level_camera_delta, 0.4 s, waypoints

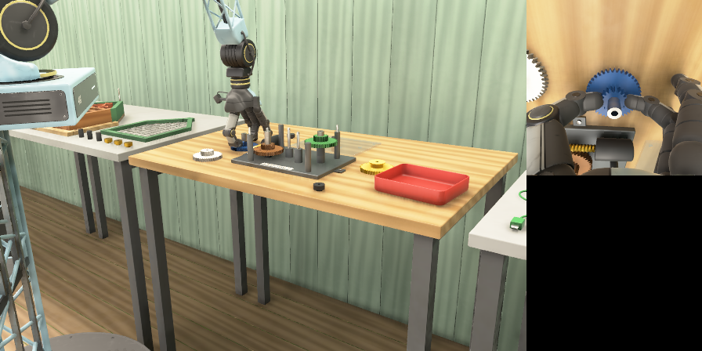R -72 372 1503, 2 100 2, 58 -3 81, 29, tips 0 -28 158, 30 95 176, 0 25 160, -30 95 176. Base. Camera 387, -1 30 95, 100 3 0

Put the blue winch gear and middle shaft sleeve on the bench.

R500500500500500500503t500498500i500500500m500502500r500500500 B500500500
